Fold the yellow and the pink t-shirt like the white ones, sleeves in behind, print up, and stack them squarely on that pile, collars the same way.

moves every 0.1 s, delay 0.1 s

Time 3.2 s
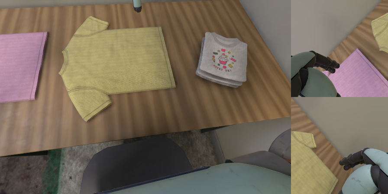C568 R500533316500600500485500599081t513490603i518589604m503590605e579495298 L398547299500600500515500401081t513510603i518411604m503410605e367532216 E491556

hold
hold
hold
hold
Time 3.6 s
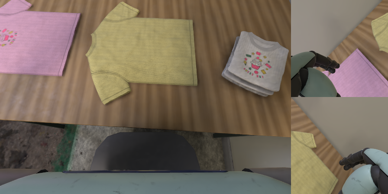C570 R512533316500600500500500600081t513490603i518589604m503590605e587494286 L409547314500600500500500400081t513510603i518411604m503410605e367531236 E500558

hold
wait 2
R501494498e500495497 L501494498e500494498
R501487497501500500500e500485492 L501487497501500500500e501483495
R501479496e500477490 L501479496e502472492
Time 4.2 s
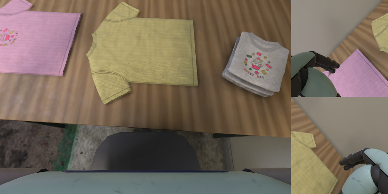C570 R512532316500600500500500600081t513490603i518589604m503590605e587494286 L409546314500600500500500400081t513510603i518411604m503410605e367532237 E500558

R501474496e499473489 L501474496e503465492
R501473497e499473489 L501472497e503463493
R502477499e499476491 L501476499e503464493
R501480501e499478493 L501480500e503465492
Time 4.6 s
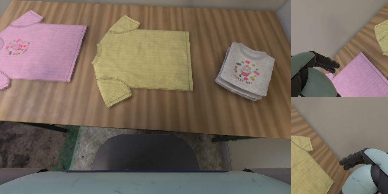C567 R512532321500600501500499600081t513490603i518589604m503590605e587493287 L409546319500600501500501400081t513510603i518411604m503410605e368529240 E500558

R501481501e499478493 L501480500e504465492
R501480500e499479493 L501479499e504465492
R501480499e499480494 L501480498e504466493
R501481498e499480495 L501480499e505464493
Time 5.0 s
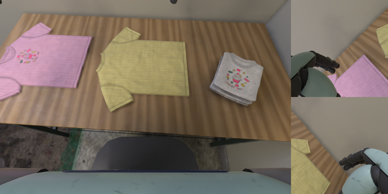C565 R512534327500600501500499600081t513490603i518589604m503590605e586493288 L409548324500600500500500400081t513510603i518411604m503410605e369524241 E500558

R501481499e499479495 L501480499e507460492
R502481500e499479495 L501480499e509457491
R502480500e499478495 L501480499e511454491
R501483500e498479496 L501483500500500500500e513452492
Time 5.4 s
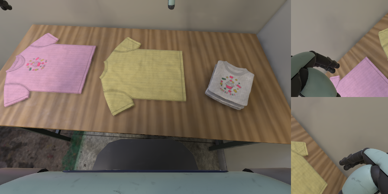C563 R513536331500600501500499600081t513490603i518589604m503590605e586494290 L409550330500600500500500400081t513510603i518411604m503410605e372517242 E500558

R501489500e498484498 L501489500e512460495
R501496501e499493499 Le508478498
R501500501499500500500
R501499500
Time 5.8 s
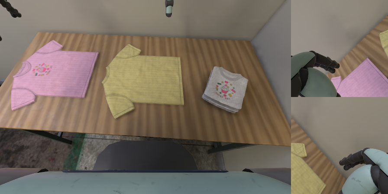C561 R512539335500600500500500600081t513490603i518589604m503590605e585494292 L409553333500600500500500400081t513510603i518411604m503410605e376508243 E500558

L500497500500500500500
hold
hold
R500500496499500502500 L502497497
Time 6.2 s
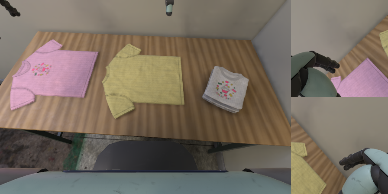C562 R512539335500600500500500600081t513490603i518589604m503590605e585494291 L409553333500600500500500400081t513510603i518411604m503410605e377507242 E500558

R494507494496500506500
R487514491491500511500e503510507
R481520486485500517500e504514509
R475523479479502523500e507522513
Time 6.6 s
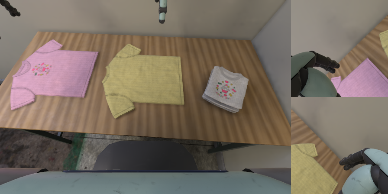C562 R508544332488599490499510599081t513490603i518589604m503590605e586496293 L409553333500600500500500400081t513510603i518411604m503410605e377507242 E500558

R470522472474505528500e509530516
R466517468467508533500e511535516
R464507466460513538500e512540515
R464495469452518540500e515547514
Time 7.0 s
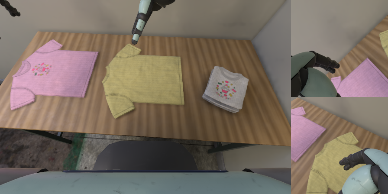C562 R492552318446571455494551586081t513490603i518589604m503590605e589508299 L409553333500600500500500400081t513510603i518411604m503410605e377508242 E500558

R470482478444523542500e516553511
R479471493436528542500e519557506
R493466513429531540500e519560501
R508471534423533539500e519563495
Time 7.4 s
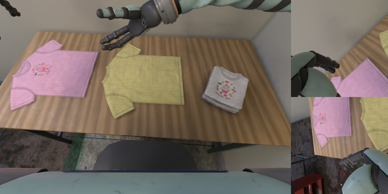C562 R478541312410481461470592524081t513490603i518589604m503590605e595529304 L409553333500600500500500400081t513510603i518411604m503410605e377508242 E500558

R525486553419534537500
R541508565416534536500
R553535566415534535500
R561560558416534533500
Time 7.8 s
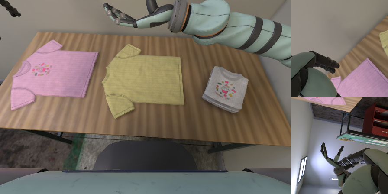C561 R492538340440448561420543458081t513490603i518589604m503590605e604555299 L409553333500600500500500400081t513510603i518411604m503410605e377508242 E500558

R565581541419534531500
R565594519424534528500e514548462
R560597497430533525500e512543460
R553593477436531521500e510535460
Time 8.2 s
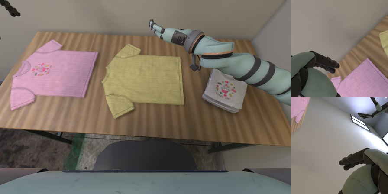C562 R520577356489537592405469501081t513490603i518589604m503590605e611576285 L409553332500600500500500400081t513510603i518411604m503410605e376508242 E500558

R546583463443529516500e508528462
R538570455450526512500e507522465
R530556454457523509500e505516469
R523543457465519506500e504511474
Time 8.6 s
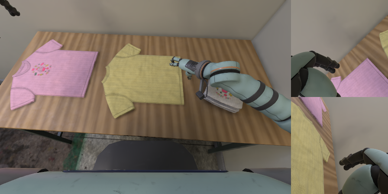C562 R539613338502592538427475563081t513490603i518589604m503590605e615588268 L409552333500600500500500400081t513510603i518411604m503410605e376508242 E500558

R518530462473514504500e503508479
R513520471481510502500e502506485
R507511482488506501500e501503492
R503504492
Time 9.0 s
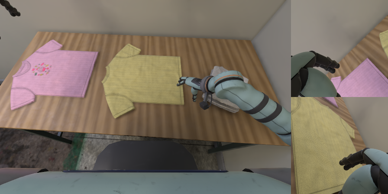C561 R546626324500600505441496580081t513490603i518589604m503590605e617592258 L409552333500600500500500400081t513510603i518411604m503410605e377507242 E500558

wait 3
R500498499
L500499498
L497505498499500500500
L490517496498499501500
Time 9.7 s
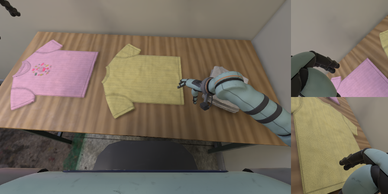C561 R546627322500600500442500582081t513490603i518589604m503590605e617593257 L409553333500600500500500400081t513510603i518411604m503410605e376508242 E500558

L484532493496498502500e487524501
L481546490494498502500
L482561486492499502500e481547503
L488572483491500503500e483555505
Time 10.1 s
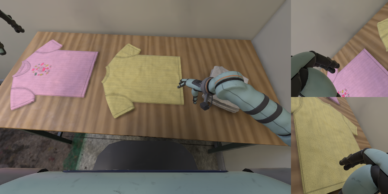C562 R546627322500600500442500582081t513490603i518589604m503590605e617593257 L402566330498600494502494400081t513510603i518411604m503410605e371518243 E500558

L500579480491502503500e486565505
Re499501500 L517582478493505503500e492574506
L533580478494507502500e500579507
L549572478497509501500e510580508
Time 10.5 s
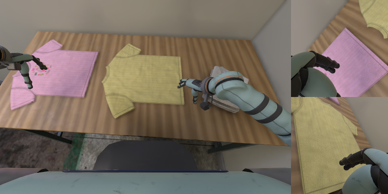C562 R546627322500600500442500582081t513490603i518589604m503590605e617593257 L402601322494598481500481402081t513510603i518411604m503410605e365546245 E500558

L562560480500510500500e520579509
L572544481504511499500e528573509
L576529483507511497500e534565509
L574515485508509495500e537556508
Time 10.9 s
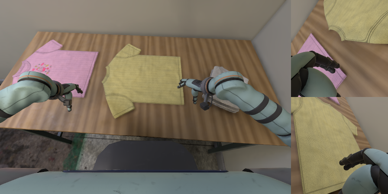C562 R546627322500600500442500582081t513490603i518589604m503590605e617593257 L424627314491598480488479403081t513510603i518411604m503410605e373580248 E500558

L568504486508507495500e537547506
L558496488508505494500e534536504
L544492491507504495500e528525503
L529492493505503496500e519516502
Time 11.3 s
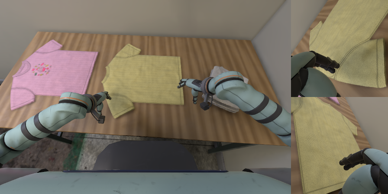C561 R546627322500600500442500582081t513490603i518589604m503590605e617593257 L457632308496600495474494404081t513510603i518411604m503410605e389601252 E500558

L515495496503501497500
L505498498
hold
hold
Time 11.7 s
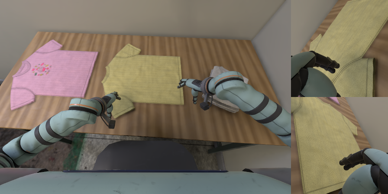C561 R546627322500600500442500582081t513490603i518589604m503590605e617593257 L466631307500600500471500404081t513510603i518411604m503410605e395606252 E500558

hold
hold
L499498499
L499497498
hold
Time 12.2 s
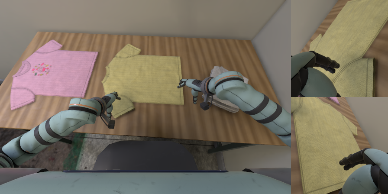C561 R546627322500600500442500582081t513490603i518589604m503590605e617593257 L466630307500600500471500404081t513510603i518411604m503410605e394606252 E500558

hold
R500500499t500501500i500499500m500499500 L500500500t500499500i500501500m500501500
R500501500t500506501i500494501m500493500 L500501500t500494501i500506501m500507500
R499503500t500511501i500489501m500488500 L499502499t500489501i500511501m500512500
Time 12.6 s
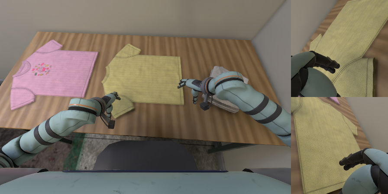C561 R546627322500600500442500582081t513491604i518588605m503589605e617593257 L466631307500600500471500404081t513509604i518412605m503411605e394606252 E500558

R499505500t500515501i500486501m500488500 L499504499t500485501i500514501m500512500
R499506500t500513500i500488500m500488500 L499506500t500487500i500512500m500512500
R499508501t500512500i500489500m500488500 L499506500t500489500i500511500m500512500
R499510501500499500500t500512500i500489500m500488500 L499507500t500488500i500511500m500512500
